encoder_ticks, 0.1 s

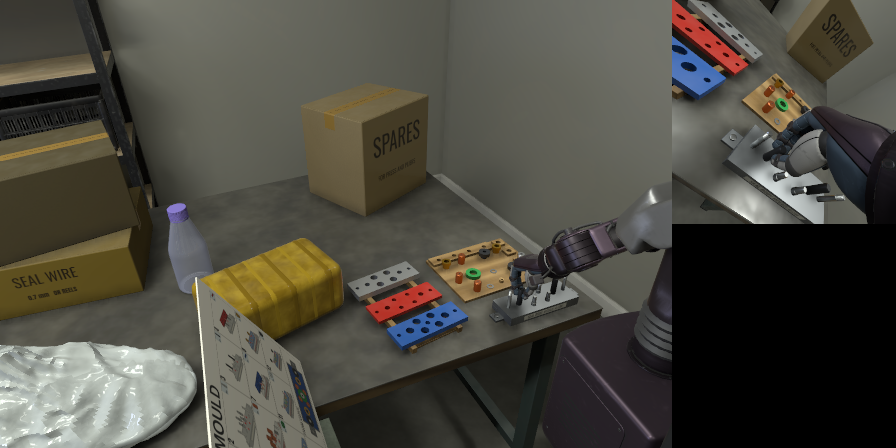R joints 113 45 -121 132 50 -64 91, 458 -101 56, 6 -1 -100, 99 16 5, 4, tips 12 30 104, 20 47 106, 6 46 106, -9 36 47, -18 35 43. Torso joints 480. Base. Camera -256 405 741, 84 -14 -52, -20 -98 -7
3339,2561,674,3552,2614,1317,3080,4,12,30,104,20,47,106,6,46,106,-9,36,47,-18,35,43,480,0,0,2048

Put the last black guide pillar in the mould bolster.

3339,2561,674,3552,2614,1317,3080,0,12,31,104,20,46,106,6,44,105,-9,36,47,-18,35,43,480,0,0,2048
